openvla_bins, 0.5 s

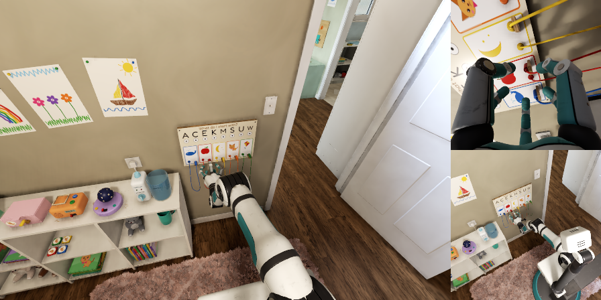R -96 114 1194, -20 -63 75, -93 36 5, 68, tips 0 -42 147, 40 -13 147, 25 34 146, -25 34 146, -39 -13 146. Base. Head -12 40. Camera 1668, 0 -77 -64

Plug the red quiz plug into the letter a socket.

123 105 160 128 128 128 110 128 128 128 128 128 128 128 128 128 128 128 128 128 128 128 128 128 128 128 128
